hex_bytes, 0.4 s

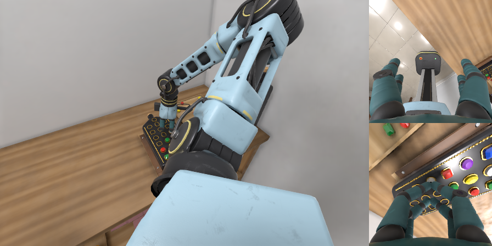R -74 482 466, -13 99 1, 0 1 -100, 0, tips 18 -5 131, 19 8 131, -19 6 130, -19 -6 130. L -377 218 39, 0 100 0, 22 0 98, 112, tips 19 66 131, 19 -66 131, -19 -66 131, -19 66 131. Base. Head -77 44. Camera 565, 0 70 71, 100 0 0

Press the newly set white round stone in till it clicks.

8C96926C87DF8256B4ED880B72081F8008EB82B8008D982A80072582A80880B804800800800000800800800800800800800800800800800800800800800800800
